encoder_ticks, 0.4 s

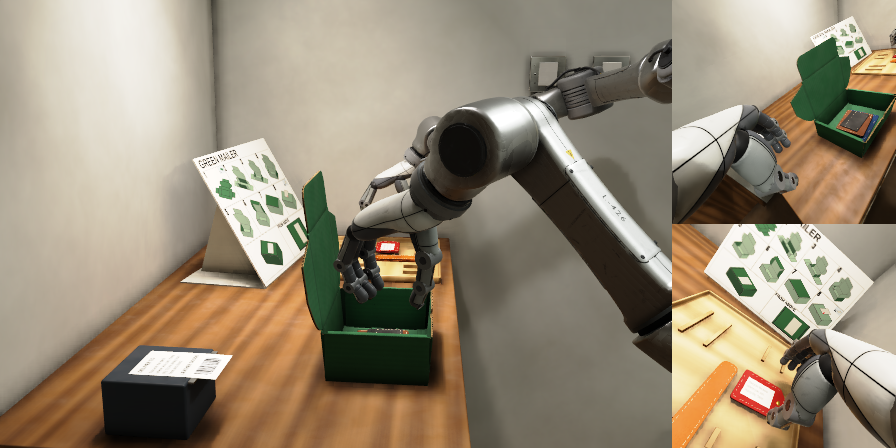R joints 28 79 -46 86 68 -35 23, 635 -622 83, 1 0 -100, 100 -4 1, 70, tips 12 8 134, 25 94 135, 6 94 135, -11 94 131. L joints 19 36 6 124 61 -92 13, 573 302 203, -3 -27 -96, -91 41 -9, 40, tips 14 -22 134, 25 -79 135, 7 -79 135, -11 -79 131. Torso joints 778. Base. Camera 538 1118 463, 12 -97 -22, -99 -13 -1
2362,2948,1530,3025,2825,1655,2308,70,12,8,134,25,94,135,6,94,135,-11,94,131,2261,2462,2111,3457,2738,997,2193,40,14,-22,134,25,-79,135,7,-79,135,-11,-79,131,778,0,0,2048

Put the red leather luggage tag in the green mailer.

2341,2901,1519,2988,2815,1706,2264,64,12,12,134,25,90,135,6,91,135,-11,92,131,2261,2462,2112,3457,2738,997,2194,41,14,-22,134,25,-79,135,7,-79,135,-11,-79,131,778,0,0,2048
